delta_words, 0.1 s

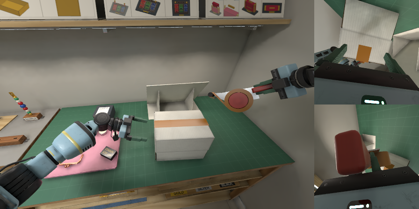R 440 258 432, -20 71 67, 24 70 -67, 22. L -64 475 388, 94 33 5, -6 1 100, 110. Base. Camera 625, 0 62 78, 100 0 0

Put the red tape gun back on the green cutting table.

R right 7 down 23 away 2 tipnear 2 cw 6 tipleft 7 close 22 L right 0 tipaway 0 B500500500
